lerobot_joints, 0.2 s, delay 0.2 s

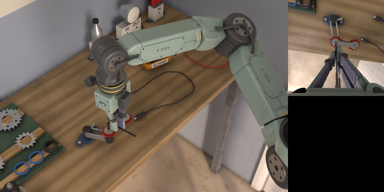R joints 49 114 -77 99 -63 98 65, 694 46 124, 0 0 -100, -19 -98 0, 3. Torso joints 548. Camera 360 633 940, 27 -63 -72, -92 -39 0
{"j1.pos": 49.2, "j2.pos": 114.3, "j3.pos": -76.7, "j4.pos": 98.9, "j5.pos": -63.4, "j6.pos": 98.5, "j7.pos": 65.4, "grip.pos": 2, "t1.pos": 548.0}

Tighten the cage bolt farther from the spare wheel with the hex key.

{"j1.pos": 49.3, "j2.pos": 113.4, "j3.pos": -75.9, "j4.pos": 99.0, "j5.pos": -64.2, "j6.pos": 99.2, "j7.pos": 59.1, "grip.pos": 0, "t1.pos": 547.8}
